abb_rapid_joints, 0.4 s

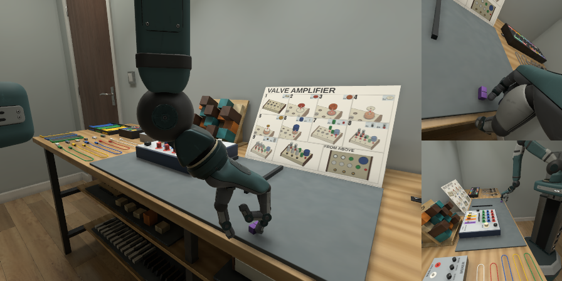R joints 67 47 135 -41 0, 236 -381 29, 1 -4 -100, 39 -92 4, 22, tips 15 21 124, 16 73 125, 7 43 74. Torso joints 700. Base. Camera -104 -406 266, 94 23 -23, 24 -97 -1
MoveAbsJ [67.3,46.6,135.3,-41.1,-0.2], vmax, fine, tool0;
g_MoveTo 21.8;
Set_thumb [15.2,21.1,124.1];
Set_index [15.5,72.7,125.4];
Set_middle [6.5,43.2,74.1];
Set_torso [699.5];
Set_base [0.0,0.0,0.0];

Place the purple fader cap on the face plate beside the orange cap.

MoveAbsJ [64.7,39.8,135.0,-34.9,-14.1], vmax, fine, tool0;
g_MoveTo 5.8;
Set_thumb [14.7,24.0,124.6];
Set_index [15.1,70.2,125.2];
Set_middle [6.4,43.1,74.0];
